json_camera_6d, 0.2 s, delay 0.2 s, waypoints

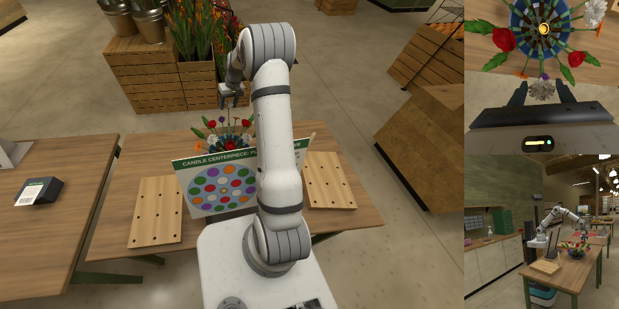R -19 -240 875, -16 54 83, -91 24 -33, 58. Base. Head -14 54. Camera 830, 0 -59 -81
{"arm": {"position": [-0.019, -0.240, 0.875], "rotation": [0.374, 0.809, -0.454, -0.914, 0.238, -0.329], "gripper": 0.058}, "base": [0.000, 0.000, 0.000], "head": [-0.239, 0.940]}

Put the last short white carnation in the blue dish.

{"arm": {"position": [-0.019, -0.217, 0.895], "rotation": [0.374, 0.817, -0.439, -0.913, 0.241, -0.329], "gripper": 0.055}, "base": [0.000, 0.000, 0.000], "head": [-0.238, 0.940]}
